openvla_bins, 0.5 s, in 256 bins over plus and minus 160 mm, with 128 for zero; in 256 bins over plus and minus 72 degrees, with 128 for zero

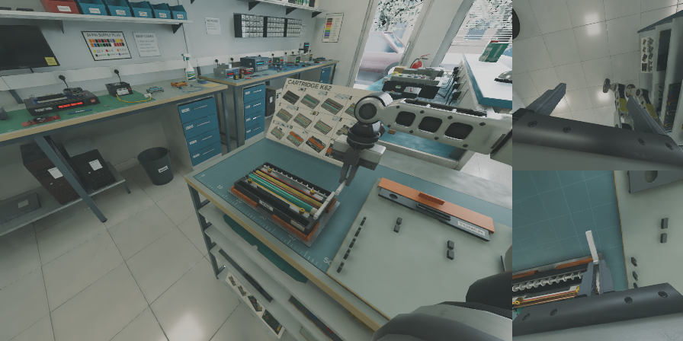R 261 27 527, 0 80 60, 75 39 -53, 7. L -478 161 138, 0 80 60, 91 -25 34, 110. Base. Head -25 37. Camera 432, 0 -80 -60

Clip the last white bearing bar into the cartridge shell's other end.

39 105 160 128 128 128 0 128 128 128 128 128 128 255 128 128 128 128 128
